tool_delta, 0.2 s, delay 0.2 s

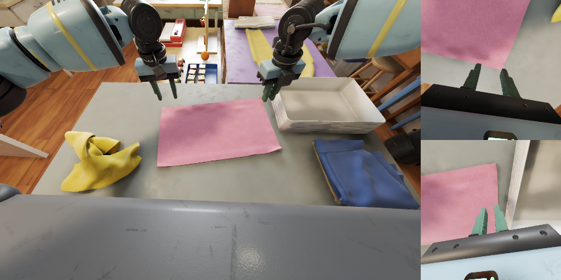R 200 338 372, 2 100 0, 97 -2 24, 16. L -150 341 383, 1 100 -3, -99 1 -15, 42. Base. Camera 428, 0 86 51, 100 0 0

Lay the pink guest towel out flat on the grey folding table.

R416484506503500506500 L498462502500504502500
